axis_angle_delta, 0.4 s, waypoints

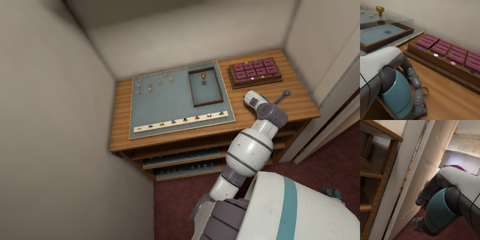R 428 -70 623, 56 13 -82, 83 -17 53, 30, tips 21 33 154, 30 83 155, 6 83 154. L 709 327 800, 67 -12 -74, -17 -98 0, 0, tips 24 -43 133, 27 -70 135, 9 -54 84. Base. Camera 61 249 1604, 38 40 -83, 51 -84 -18

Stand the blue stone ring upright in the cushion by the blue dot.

right position: 0.0 0.0 0.0; thumb: 0.0 0.0 0.0; index: 0.0 0.0 0.0; middle: 0.0 0.0 0.0
left position: 0.1 0.0 0.9; thumb: 0.0 -0.3 -0.1; index: 0.0 0.3 -0.1; middle: 0.0 -0.1 -0.2
base: 0.0 0.0 0.0
